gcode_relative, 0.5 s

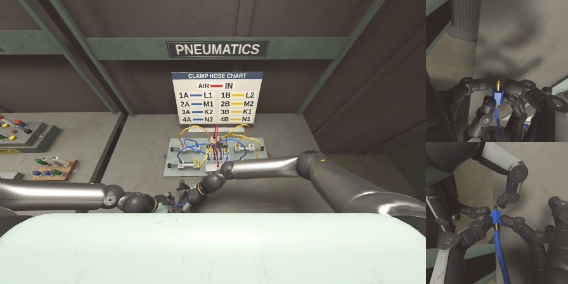R 239 161 84, -30 72 -62, 91 2 -42, 8, tips 0 -14 143, 23 78 145, 0 11 145, -23 81 144. L 228 189 64, 8 -37 -93, 98 21 0, 16, tips 0 18 129, 23 -100 132, 0 -16 130, -23 -98 133. Base. Head 0 57. Camera 123 2 817, 54 0 -84, 0 -100 0

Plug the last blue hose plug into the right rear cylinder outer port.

T1 G91 G1 X1.2 Y-6.2 Z3.2 A0.4 B-0.4 C0.5 S0.0
T2 G91 G1 X-1.1 Y31.3 Z2.6 A1.5 B0.1 C0.0 S15.9
T2 M100 (index) 0.0 -2.5 -1.8
T2 M100 (ring) 0.0 -0.3 -0.2
